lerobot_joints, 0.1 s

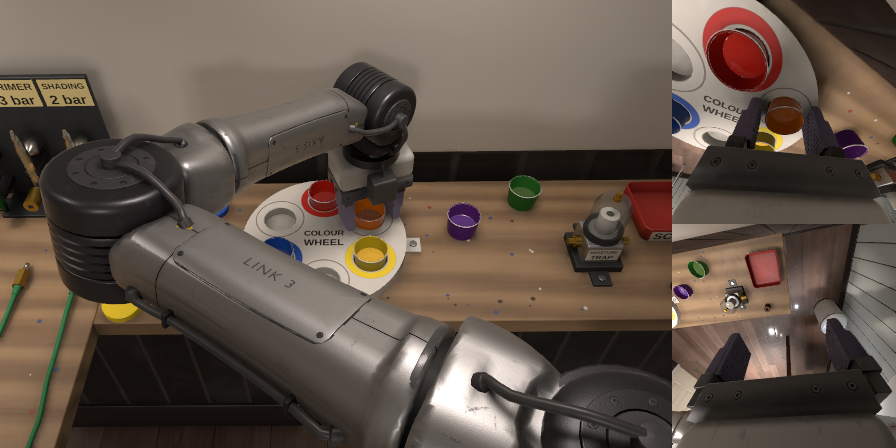R joints 111 37 -87 107 -69 100 -107, 459 -139 309, 0 0 -100, 0 -100 0, 94. L joints 88 59 -103 107 -95 77 -114, 493 321 35, 0 0 -100, 30 -95 0, 52. Torso joints 459. Base. Camera -66 379 637, 66 -2 -75, -4 -100 -1
{"right_j1.pos": 111.4, "right_j2.pos": 36.9, "right_j3.pos": -86.8, "right_j4.pos": 107.1, "right_j5.pos": -68.6, "right_j6.pos": 99.9, "right_j7.pos": -107.4, "right_grip.pos": 100, "left_j1.pos": 88.4, "left_j2.pos": 58.6, "left_j3.pos": -102.5, "left_j4.pos": 106.7, "left_j5.pos": -94.8, "left_j6.pos": 77.1, "left_j7.pos": -113.9, "left_grip.pos": 56, "t1.pos": 459.2, "forward.pos": 0.0, "left.pos": 0.0, "turn_left.pos": 0.0}

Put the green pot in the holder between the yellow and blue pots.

{"right_j1.pos": 111.4, "right_j2.pos": 36.9, "right_j3.pos": -86.8, "right_j4.pos": 107.1, "right_j5.pos": -68.6, "right_j6.pos": 99.9, "right_j7.pos": -107.4, "right_grip.pos": 100, "left_j1.pos": 88.4, "left_j2.pos": 58.6, "left_j3.pos": -102.5, "left_j4.pos": 106.7, "left_j5.pos": -94.8, "left_j6.pos": 77.1, "left_j7.pos": -113.9, "left_grip.pos": 56, "t1.pos": 459.3, "forward.pos": 0.0, "left.pos": 0.0, "turn_left.pos": 0.0}
